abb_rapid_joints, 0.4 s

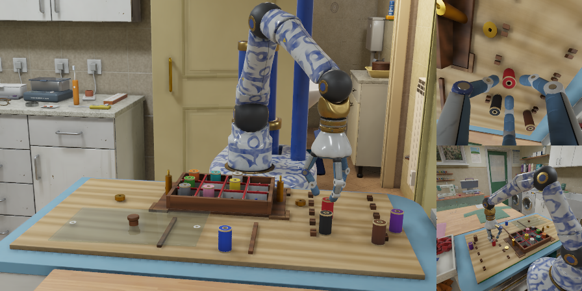R joints -13 26 21 97 -10 60 -41, 466 229 81, -1 0 -100, 20 98 0, 41, tips 0 -29 147, 25 15 147, -25 14 147. Torso joints 478. Base. Camera 1688 158 501, -96 -15 -25, -16 99 1
MoveAbsJ [-13.3,25.7,20.8,97.0,-9.9,59.5,-40.9], vmax, fine, tool0;
g_MoveTo 41.5;
Set_thumb [0.0,-28.8,146.7];
Set_index [24.9,14.6,146.8];
Set_middle [-24.7,14.3,146.6];
Set_torso [478.3];
Set_base [0.0,0.0,0.0];

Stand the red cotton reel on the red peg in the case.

MoveAbsJ [-13.5,27.3,20.3,98.5,-10.7,56.5,-40.5], vmax, fine, tool0;
g_MoveTo 25.5;
Set_thumb [0.0,-19.8,146.7];
Set_index [18.6,10.4,146.8];
Set_middle [-18.5,11.2,146.6];
